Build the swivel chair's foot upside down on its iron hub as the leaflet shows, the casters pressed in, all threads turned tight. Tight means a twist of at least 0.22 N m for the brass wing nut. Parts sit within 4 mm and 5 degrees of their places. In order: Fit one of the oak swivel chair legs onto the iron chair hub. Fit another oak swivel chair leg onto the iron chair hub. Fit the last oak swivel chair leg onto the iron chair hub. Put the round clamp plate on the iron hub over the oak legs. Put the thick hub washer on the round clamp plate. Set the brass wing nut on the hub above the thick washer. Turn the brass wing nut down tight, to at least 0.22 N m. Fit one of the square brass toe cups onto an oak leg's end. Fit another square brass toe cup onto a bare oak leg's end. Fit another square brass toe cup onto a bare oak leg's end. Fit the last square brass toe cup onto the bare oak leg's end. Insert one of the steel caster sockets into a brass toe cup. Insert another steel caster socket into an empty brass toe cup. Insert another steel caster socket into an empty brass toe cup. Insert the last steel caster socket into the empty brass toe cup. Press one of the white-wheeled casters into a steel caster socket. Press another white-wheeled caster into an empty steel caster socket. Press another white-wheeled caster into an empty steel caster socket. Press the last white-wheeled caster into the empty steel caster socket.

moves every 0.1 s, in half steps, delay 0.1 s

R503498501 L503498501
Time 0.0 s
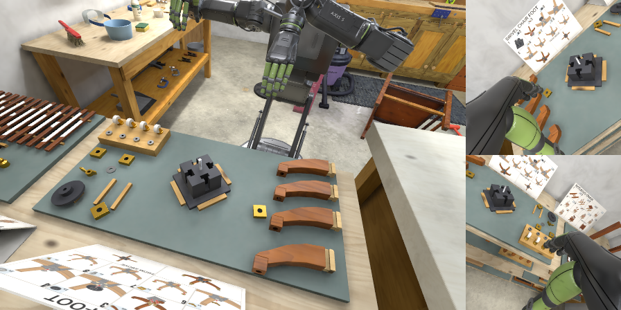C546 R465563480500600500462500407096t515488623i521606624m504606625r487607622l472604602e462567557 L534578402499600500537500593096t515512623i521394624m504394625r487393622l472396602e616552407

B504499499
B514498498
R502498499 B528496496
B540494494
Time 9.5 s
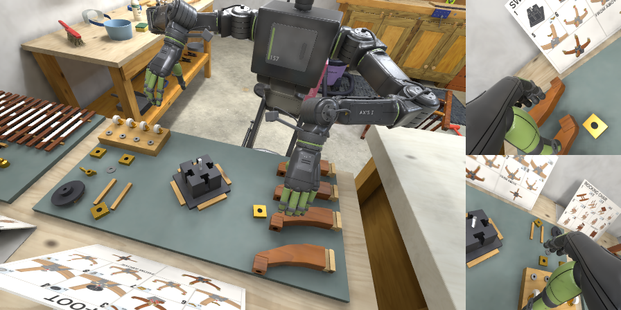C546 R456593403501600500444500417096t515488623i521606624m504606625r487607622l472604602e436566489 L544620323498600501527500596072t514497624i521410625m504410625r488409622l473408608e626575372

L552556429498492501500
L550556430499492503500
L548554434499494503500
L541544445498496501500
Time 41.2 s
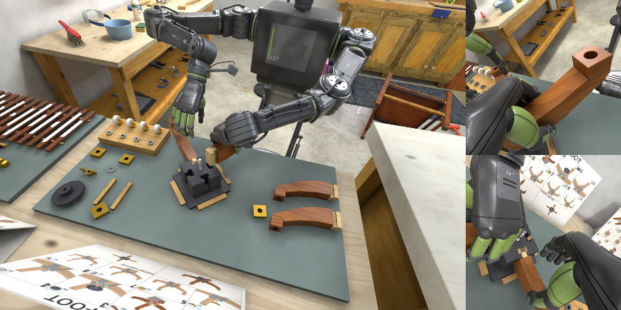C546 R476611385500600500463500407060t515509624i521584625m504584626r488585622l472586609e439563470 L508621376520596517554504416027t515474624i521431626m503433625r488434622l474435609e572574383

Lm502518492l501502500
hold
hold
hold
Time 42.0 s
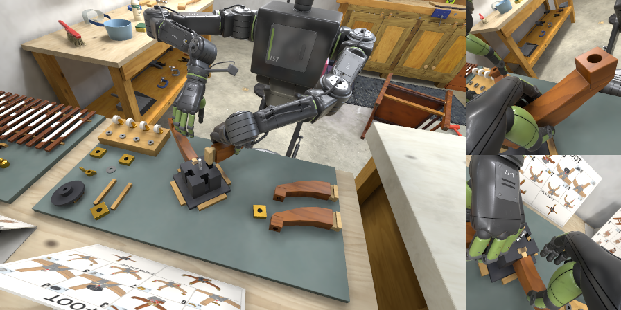C546 R476610385500600500463500407060t515509624i521584625m504584626r488585622l472586609e439563470 L508621376520596517554504416027t513475624i522432625m505433625r488433622l474433609e573574383

Lt506447469i498533485m500517493l500503499
hold
L505500504502502499500
L507508507502506499500
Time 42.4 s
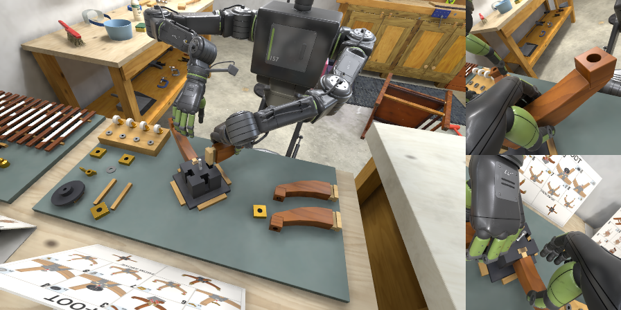C546 R476610385500600500463500407060t515509624i521584625m504584626r488585622l472586609e439563470 L509622376520596517553504415027t514474624i521432625m504433625r488433622l474434609e573575383

L507512507503508501500
L506514506503506501500e485498510
L505510504502504499500
L504504502
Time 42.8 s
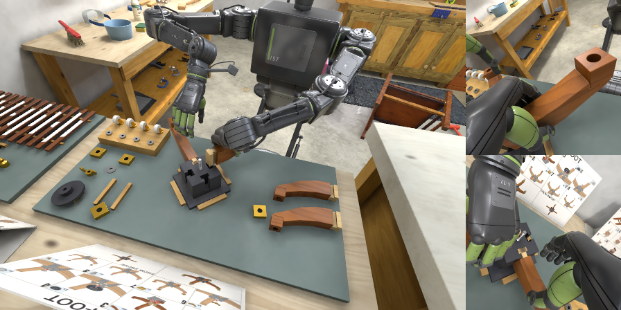C546 R476610385500600500463500407060t515509624i521584625m504584626r488585622l472586609e439562470 L509625377522596518549505413027t514474624i521432625m504433625r488433622l474434609e570575384

R504498502 L504504502
L504506502
L504508502
L504510502
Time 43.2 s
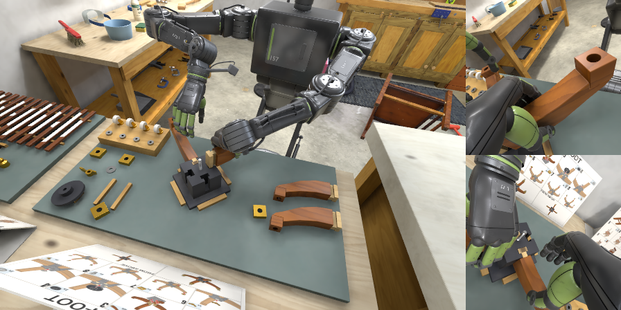C546 R476610385500600500463500407060t515509624i521584625m504584626r488585622l472586609e439562470 L509627377522596518549505413027t514474624i521432625m504433625r488433622l474434609e570576385

L504508502
L504504502
hold
hold
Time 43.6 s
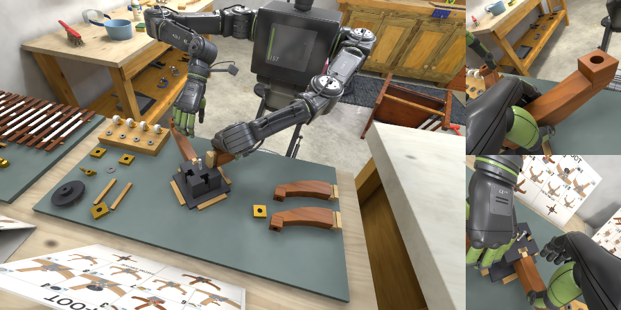C546 R476610385500600500463500407060t515509624i521584625m504584626r488585622l472586609e439562470 L509628377521596518549505413027t514474624i521432626m504433625r488433621l474434608e569576386

hold
L504486502t507447468i499534484m501517492r500506499l499503500
L505476504
L505476504
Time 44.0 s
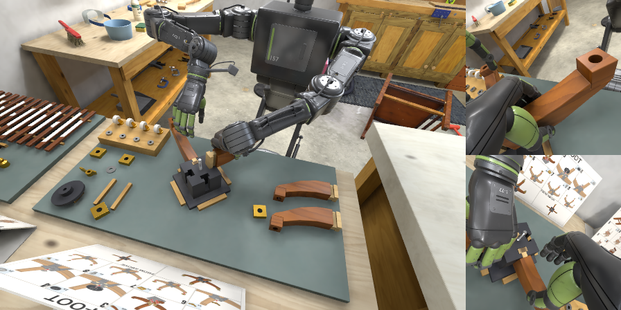C546 R476610385500600500463500407060t515509624i521584625m504584626r488585622l472586609e439562470 L509626377522596518549505413027t514474624i520432625m504433625r488433622l473434609e570576385

L504480502t507447469r501508498l500503500
hold
hold
Ll501504499
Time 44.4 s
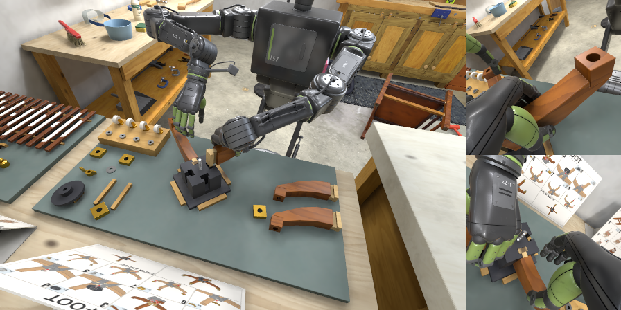C546 R476610385500600500463500407060t515509624i521584625m504584626r488585622l472586609e439562470 L509624377522596518549505413027t515474624i520432625m504433624r488434622l473435609e570575385

hold
L506496501
L508496502 B500499500
L512496500 B501497499
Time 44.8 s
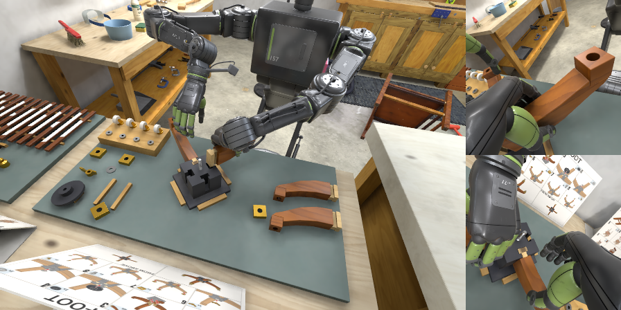C546 R476610385500600500463500407060t515509624i521584625m504584626r488585622l472586609e439562470 L510624377522596518549505413027t515475624i520432625m504433624r488434622l473436609e571575384

L516496499500498500500 B501495498
L519496497 B502494497
L526498496 B502492496
L530496495500498500500 B502490495
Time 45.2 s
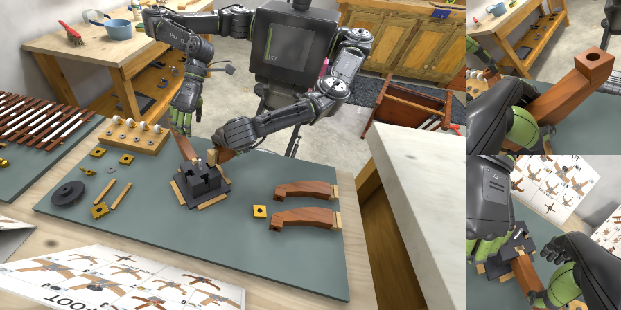C546 R473610386500600500463500407060t515509624i521584625m504584626r488585622l472586609e437562471 L510624377522596518549505413027t515475624i520432625m504433624r488434622l473436609e572576382

L533496493 B502488495
L536496494500498500500 B503487494
L540498491501498502500e544498479 B503487494
L541496490501496502500e546500480 B503486493
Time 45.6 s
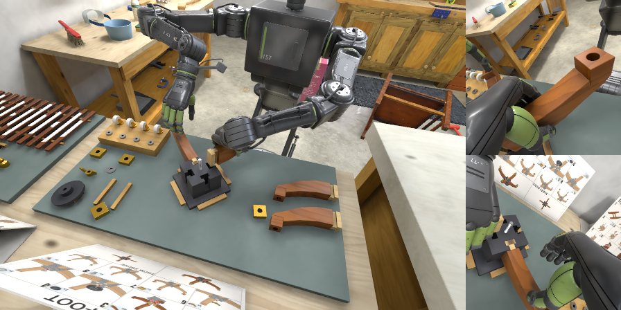C546 R465610389500600500461500408060t515509624i521584625m504584626r488585622l472586609e431563475 L509624377522596518549505413027t515475624i520432625m504433624r488434622l473436609e575577378

L545496488500496500500e547504484 B504485493
L546496490e542500485 B504484493
L545498488500498500500 B503484493
L543496489500496500500 B503484493
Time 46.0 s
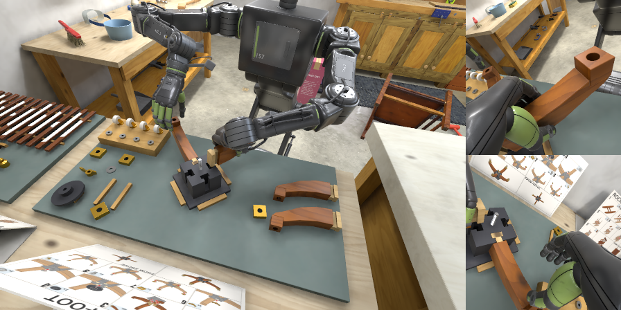C546 R457611393500600500459500409060t515509624i521584625m504584626r488585622l472586609e424563479 L510624376521596518549505413027t515475624i520432625m504433624r488434622l473436609e576577375

L544496491 B504485492
L544496491500498500500 B504485493
L541496490 B503486493
L539496490500496500500 B503486494
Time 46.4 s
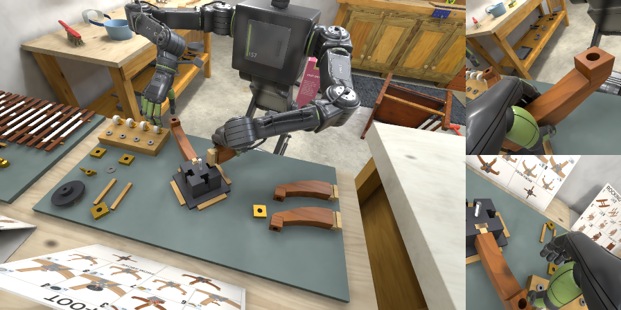C546 R448610396500600500457500410060t515509624i521584625m504584626r488585622l472586609e418563484 L510624377521596518549505413027t515475624i520432625m504433624r488434622l473436609e577578374

L535496492 B503488494
L532498494 B502489495
L527498494 B502491496
L525496494502498499500 B502492497
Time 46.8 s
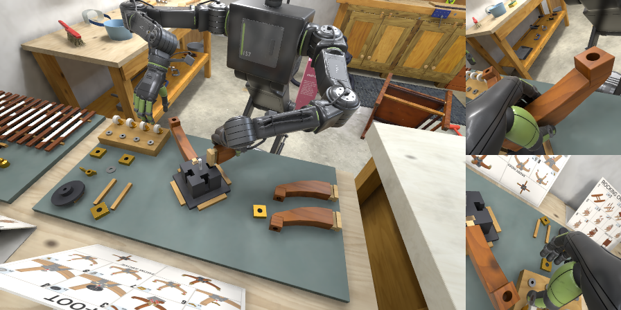C546 R442610400500600500456500410060t515509624i521584625m504584626r488585622l472586609e413563487 L510624377522596517549505413027t515475624i520432625m504433624r488434622l473436609e577578374

L518496495 B502494497
L512498497 B501496498
L507496500 B500498499
L506496501
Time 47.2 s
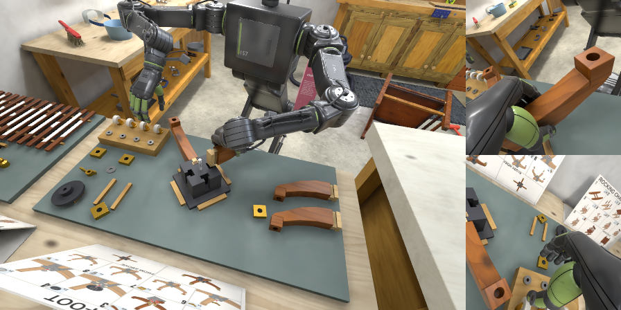C546 R440610401500600500455500411060t515509624i521584625m504584626r488585622l472586609e411563488 L509624377522596518549505413027t515475624i520432625m504433624r488434622l473436609e576578375

hold
hold
hold
hold
Lt505447469m501516494
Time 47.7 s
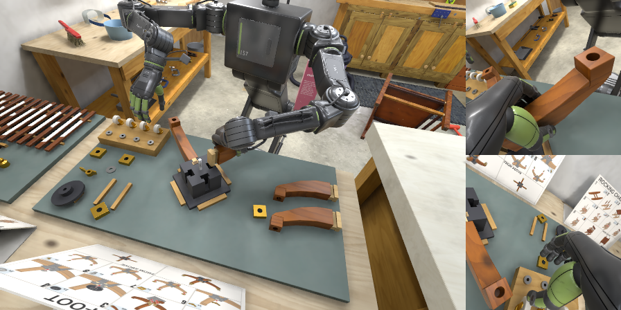C546 R440610401500600500455500411060t515509624i521584625m504584626r488585622l472586609e411563488 L510624377522596518549505413027t515475624i520432625m504433624r488434622l473436609e576578375

hold
hold
L501500502502506496500
L498502501504510495500
L498504501506512494500
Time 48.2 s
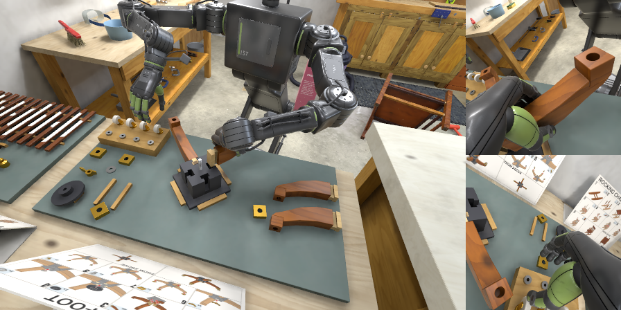C546 R440610401500600500455500411060t515509624i521584625m504584626r488585622l472586609e411563488 L510625377525595519546506411027t515475624i520432625m504433625r488434622l473436609e573579375

L499506503504510495500
L501506502
L503504501
L503504501
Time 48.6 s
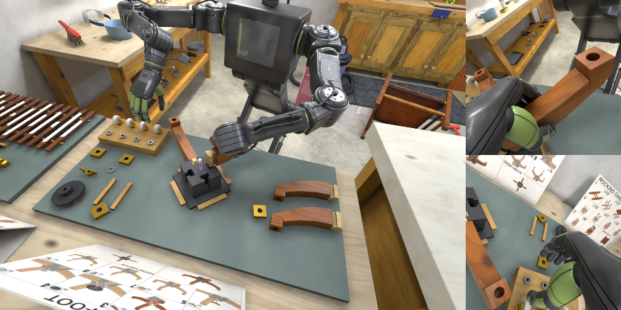C546 R440610401500600500455500411060t515509624i521584625m504584626r488585622l472586609e411563488 L509627377528594520542506410027t515475624i520432625m504433625r488434622l473436609e570579376

L501506502
L501510502
L503512501
hold
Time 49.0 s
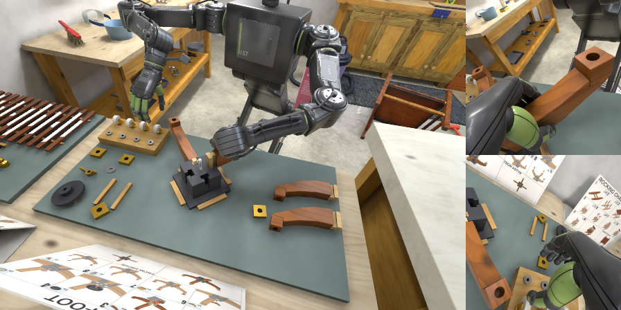C546 R440610401500600500455500411060t515509624i521584625m504584626r488585622l472586609e411563488 L509629377527594520542506410027t515475624i520432625m504433625r488434622l473436609e570581376

L501500502
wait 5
L501496502
hold
hold
L500508500503500493500
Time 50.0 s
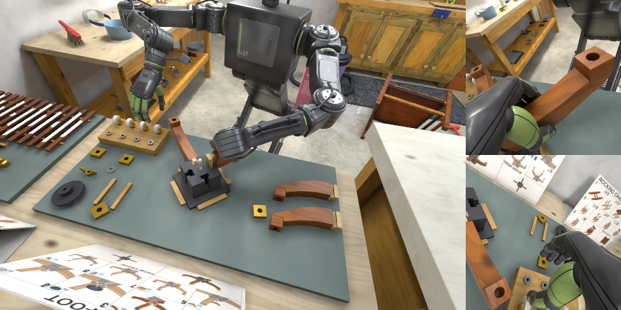C546 R440610401500600500455500411060t515509624i521584625m504584626r488585622l472586609e411563488 L509630377527594520542506410027t515475624i520432625m504433625r488434622l473436609e570581376

L498522501505502490500
L498540501505502492500
L501548502
L501542502
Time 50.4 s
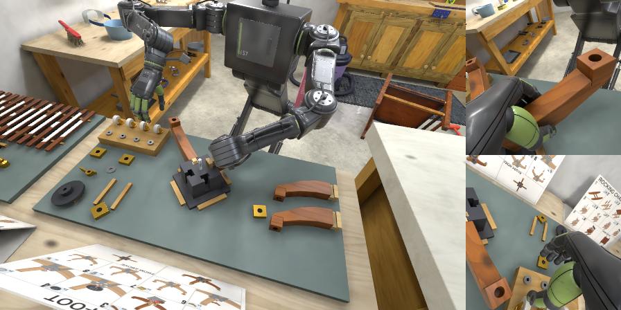C546 R440610401500600500455500411060t515509624i521584625m504584626r488585622l472586609e411563488 L509637377532592522542507410027t515475624i520432625m504433625r488435622l474436608e565585378

L501530502
L501514502
Lt501457480i500527489m501512495r500505499l501502500
Lt499484496i500509498m500504499r500502500l500501500
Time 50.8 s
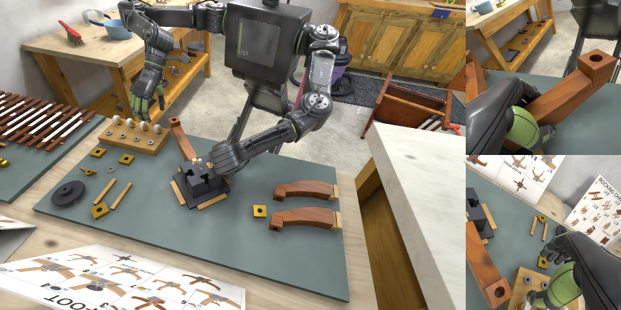C546 R440610401500600500455500411060t515509624i521584625m504584626r488585622l472586609e411563488 L509641377532592522542507409027t516475624i520432625m504433624r488435622l474436608e564586379

Lt500501500i500499500m500499500r500499500l500499500
Lt500503500i499497500m500497500r500496500l499496500
Lt499504499i499495500m500495500r500494500l500495500
Lt499510499i500489499m500488500r500489500l499487500
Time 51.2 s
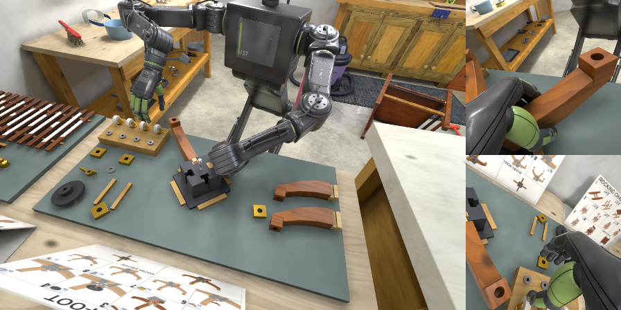C546 R440610401500600500455500411060t515509624i521584625m504584626r488585622l472586609e411563488 L509642377532592522542507409034t516479624i520429626m504430624r488431622l473433609e563587379

Lt499508500i501493500m500492501r500492500
Lt500503501i501498500m500497501l499492500
L503494501
L503478501t500497500
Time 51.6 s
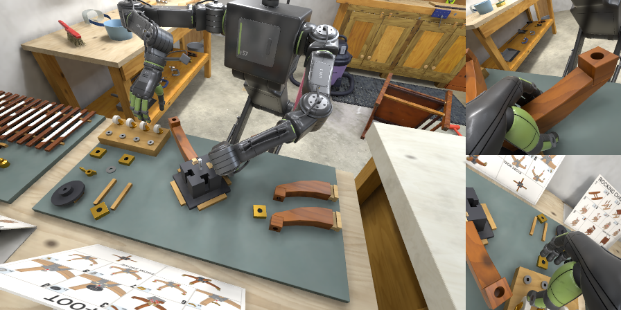C546 R440610401500600500455500411060t515509624i521584625m504584626r488585622l472586609e411563488 L509641377533592522542507409047t515485624i521423625m504423626r488423622l473422609e564587379

L503456501e504476491
L503434501e510466489
L501418502e511464491
L501410502e506462491
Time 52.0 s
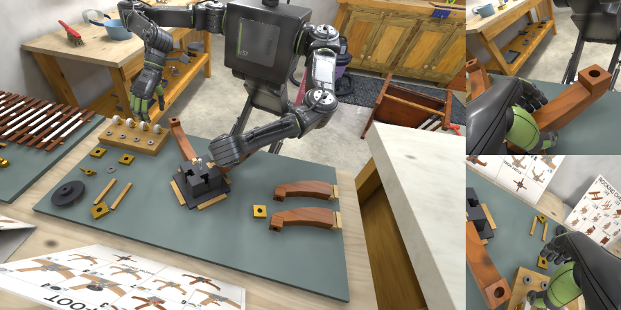C546 R440610401500600500455500411060t515509624i521584625m504584626r488585622l472586609e411563488 L509629377532592522542507409044t515483624i521423625m504424626r488423622l473422609e566581377

L501414502e506462494
L501430502e500468496
L503450501e498474497
L504472502e499486498
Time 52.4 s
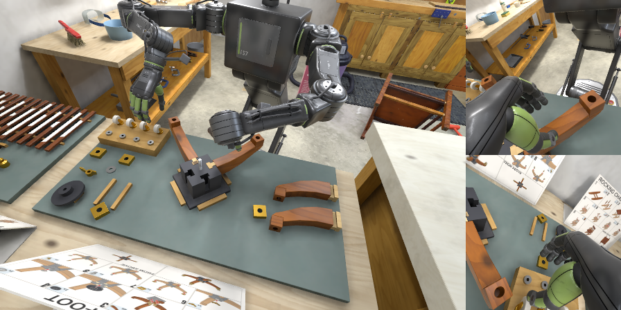C546 R440610401500600500455500411060t515509624i521584625m504584626r488585622l472586609e411563488 L509614377532592522542507409044t515483624i521423625m504424626r488423622l473422609e567573375

Le497496499
hold
hold
L501498502
hold
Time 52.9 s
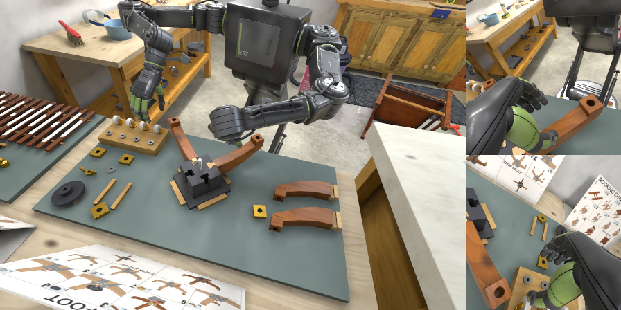C546 R440610401500600500455500411060t515509624i521584625m504584626r488585622l472586609e411563488 L509613377533592522542507409044t515483624i521423625m504424626r488423622l473422609e567573375

hold
L501500502
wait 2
L503498501
hold
B500499503
B500498510
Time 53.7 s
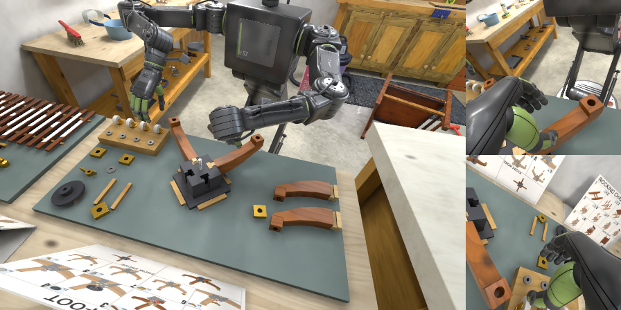C546 R440610401500600500455500411060t515509624i521584625m504584626r488585622l472586609e411563488 L509613377533592522542507409044t515483624i521423625m504424626r488423622l473422609e567573375

B499496522
B499494534
B499491544
B499489553
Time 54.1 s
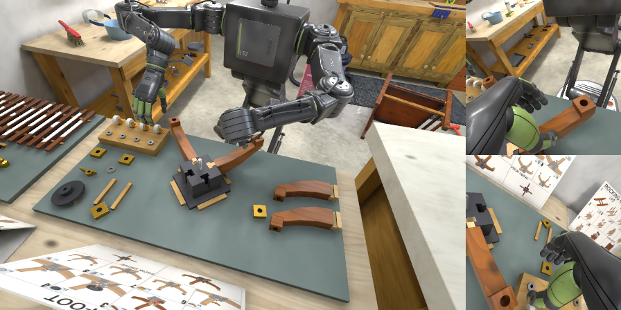C546 R445610394500600500462500407060t515509624i521584625m504584626r488585622l472586609e409563478 L516613376531592524549507413044t515483624i521423625m504424626r488423622l473422609e575573380

B499488562
B499487568
B499486573
B499485577
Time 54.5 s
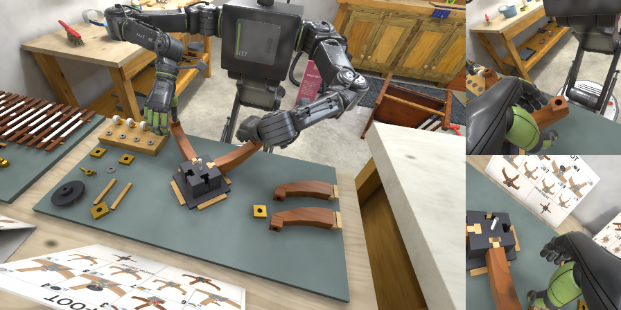C546 R460610381500600500480500402060t515509624i521584625m504584626r488585622l472586609e409563454 L533613376526592530564507424044t515483624i521423625m504424626r488423622l473422609e591573392

B500485579
B500485578
B499485576
B499486573
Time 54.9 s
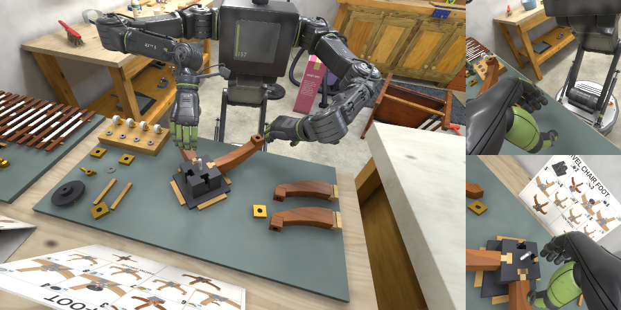C546 R482610368500600500504500400060t515509624i521584625m504584626r488585622l472586609e415563428 L554613380518592535580507441044t515483624i521423625m504424626r488423622l473422609e607573409

B499487567
B499488560
B499490552
B499492542
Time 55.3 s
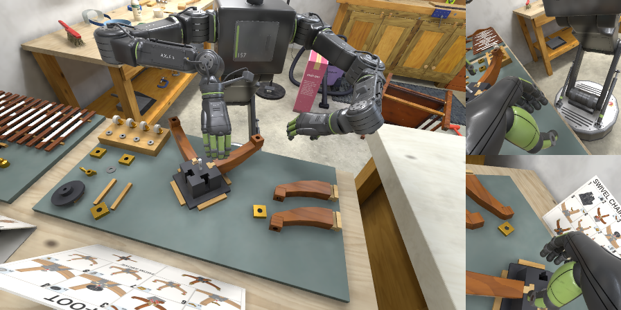C546 R502610362500600500523500403060t515509624i521584625m504584626r488585622l472586609e424563408 L570613388511592538590507458044t515483624i521423625m504424626r488423622l473422609e616573426

B499494531
B500496520
B500498509
hold
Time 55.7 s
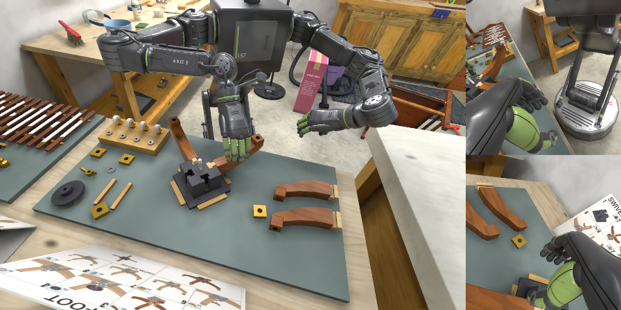C546 R511610360500600500532500405060t515509624i521584625m504584626r488585622l472586609e428563402 L576613392507592538594507466044t515483624i521423625m504424626r488423622l473422609e618573432

hold
hold
hold
hold
L502502496497490499500t500511500i500489500m500489500r500489500l500489500
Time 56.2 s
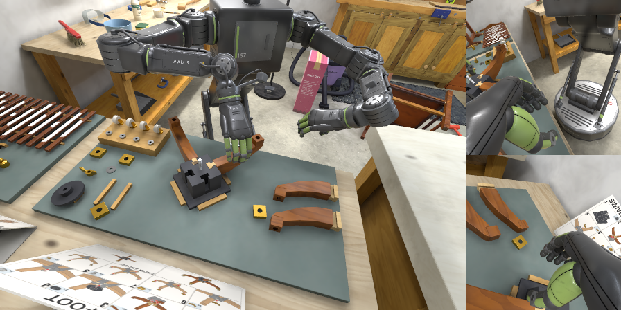C546 R511610360500600500531500405060t515509624i521584625m504584626r488585622l472586609e428563402 L576613392508592539594507465044t515483624i521423625m504424626r488423622l473422609e618573432

L502508489496480498500t500514500i500486500m500486500r500486500l500486499
L505514482495472496500i500489500l500489499
L506516480492466495500
L507516477491462494500
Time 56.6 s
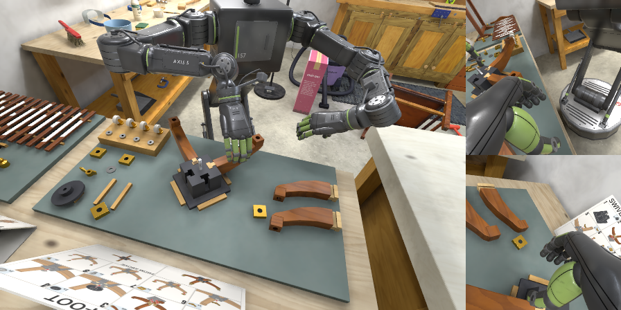C546 R511610360500600500531500405060t515509624i521584625m504584626r488585622l472586609e428563402 L577616389504593537598504481070t515496624i521411626m504411626r488410622l472408608e622574434

L507516477491462494500
L505516478492462495500
L505516478491462496500e525502520
L505516478490462495500
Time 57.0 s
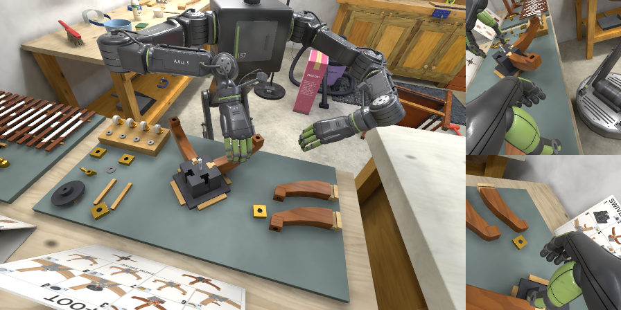C546 R511610360500600500531500405060t515509624i521584625m504584626r488585622l472586609e428563402 L577620383498595532600499509072t515497624i521410626m504410626r488409622l472408608e627575438

L505516478491464494500
L505518478492464495500
L504516476492462495500
L503516479491462494500
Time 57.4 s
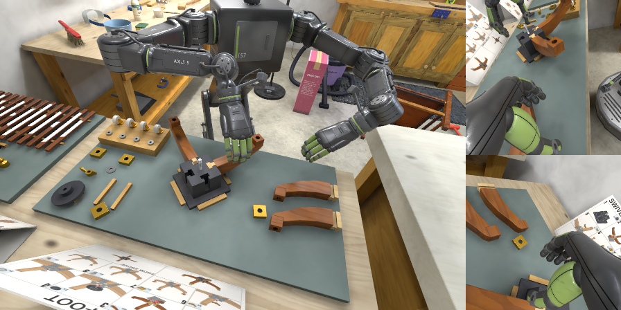C546 R511610360500600500531500405060t515509624i521584625m504584626r488585622l472586609e428563402 L578624377494597525593497537072t515497624i521410626m504410626r488409622l472408608e631576442

L503516479491462494500
L505518478491462496500e515498516
L505518478491464496500
L505516478491464494500
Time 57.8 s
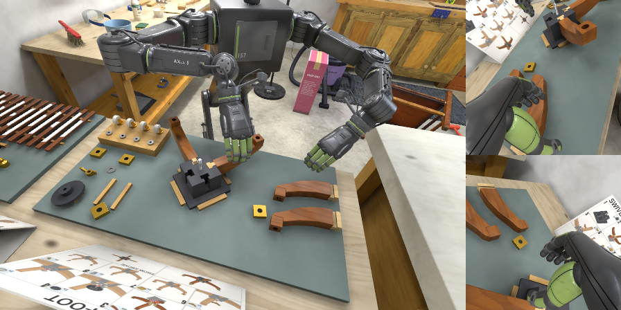C546 R511610360500600500531500405060t515509624i521584625m504584626r488585622l472586609e428562402 L579628372491598517579496562072t515497624i521410626m504410626r488409622l472408608e634576446

L502516477491462494500
L502514477491462494500
L502516477492462495500
L502516477492462495500
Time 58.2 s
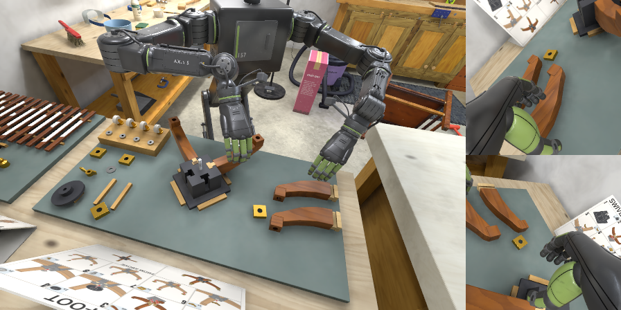C546 R511610360500600500531500405060t515509624i521584625m504584626r488585622l472586609e428562402 L580632366492599509558497581072t515497624i521410626m504410626r488409622l472408608e635575447

L502516477491464494500
L502516477491464494500e491494489
L503516479492464495500e490496488
L503512482493468497500
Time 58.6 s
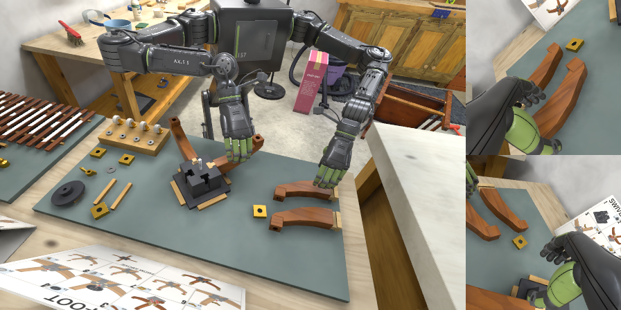C546 R511610360500600500531500405060t515509624i521584625m504584626r488585622l472586609e428562402 L581636360495600501534500594072t515497624i521410626m504410626r488409622l472408608e634574445

L501510487493476497500
L500502493496486498500
hold
hold
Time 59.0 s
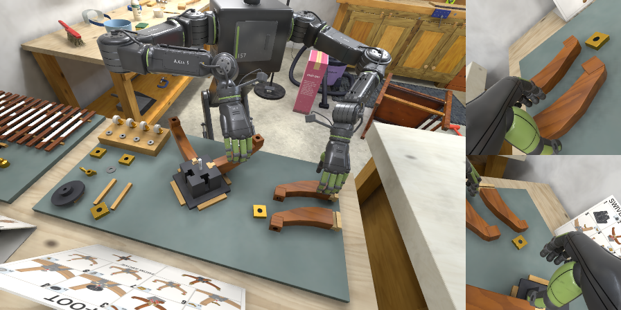C546 R511610360500600500531500405060t515509624i521584625m504584626r488585622l472586609e428563402 L581638357497600497520503598072t515497624i521410626m504410626r488409622l472408608e632575444

hold
R507494500508502497500t501505500i500497500m500498500r500495500l500495500 L497520499503500501500t500493501i500504500m500505500r500504500l500507501
R517490496519504493500t502525497i500487499m500493499 L493542497506500501500
R526486493527504490500t500507500i500496500m500498500 L494552499t500494500i500504500m500505500r500504500l500507501
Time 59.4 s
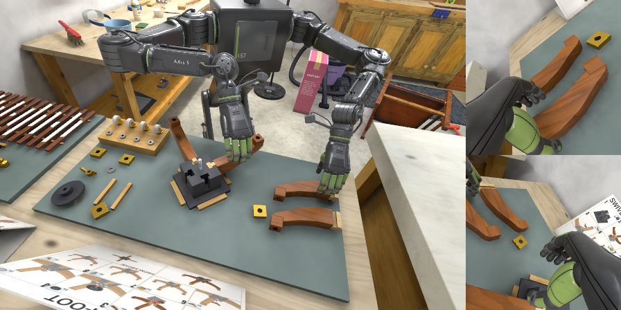C546 R512610360501600505530504405055t515512624i521582625m504583626r488582622l472583610e430562401 L580641357497600499520502598066t515494625i521412626m504412626r488411622l473412609e631577442

R530486491531506490500t502527493i500485497m500490498 L497544499i500504500m500505500r500504500l500505500
R531484492533506488500t499490501i500504500m500501500 L499524503t500498500i500504500m500505500r500504500l500505500
R531484492535506487500m500501500 L499506503t500496500i500504500m500505500r499505500l500504500
R529484493535508487500 Li500505500m500505500r499505500l500504500
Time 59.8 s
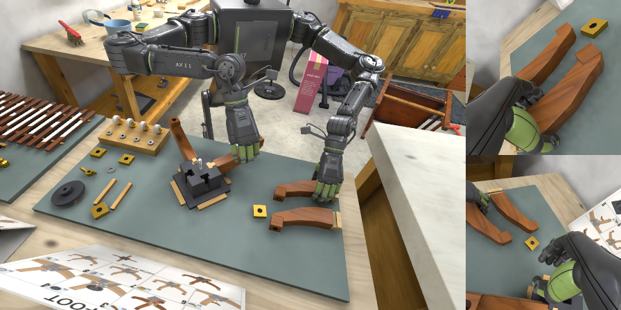C546 R518607359511595528528524407034t516527623i521574624m504577625r488580622l472581609e436562397 L580649357496600500520501598056t515489625i521417626m504419626r488416622l473419609e629581442

R529486493535508487500 Lt500496500i500505500m500506500r500505500l500505500
R531486492535506487500 Lt500496500i500505500m500501500r500505500
R531486492536506489500t500499500 Lt499500500i500501500m500501500r500507500
R531486492535506487500 Lt501476495i500511498m500506498
